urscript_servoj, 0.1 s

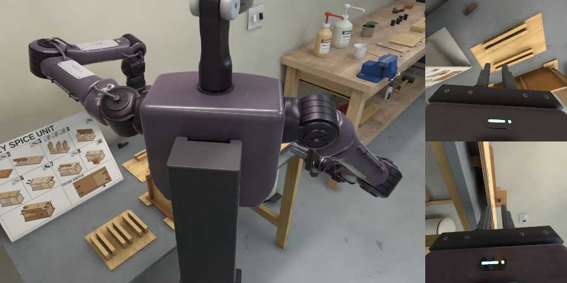R joints 12 47 -41 61 -8 58 126, 541 -271 46, 62 78 1, 0 0 100, 20. L joints 118 61 -124 103 -79 11 -30, 465 339 210, 0 0 -100, 36 -93 0, 24. Torso joints 829. Base. Camera -586 -77 901, 79 11 -60, 12 -99 -1
servoj([0.2123, 0.8240, -0.7106, 1.0732, -0.1414, 1.0080, 2.2006]) # right
rq_move(208) # right
servoj([2.0625, 1.0704, -2.1586, 1.7981, -1.3722, 0.1849, -0.5225]) # left
rq_move(200) # left
set_torso([0.829])
set_base([0.000, 0.000, 0.0000])

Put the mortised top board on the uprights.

servoj([0.2617, 0.7716, -0.7509, 1.0025, -0.1515, 1.0136, 2.1746]) # right
servoj([2.0627, 1.0712, -2.1587, 1.7989, -1.3722, 0.1848, -0.5227]) # left
